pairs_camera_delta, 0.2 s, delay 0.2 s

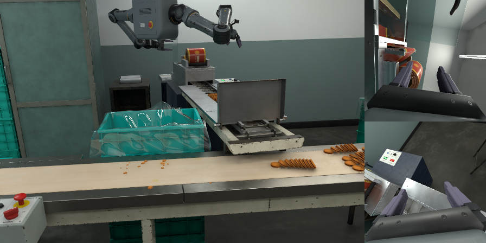R 364 -546 2213, 42 54 73, 70 32 -63, 94. L -97 -662 2737, 93 -2 37, 9 -95 -30, 62. Base. Camera 1472, -3 -96 -29

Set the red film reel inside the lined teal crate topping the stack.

R: position x=+0 y=+0 z=+0 | L: position x=+51 y=+51 z=-69 rotation rx=-0.3 ry=+9.7 rz=-2.9 grip=+4 | base forward=+0 left=+0 turn_left=+0.0
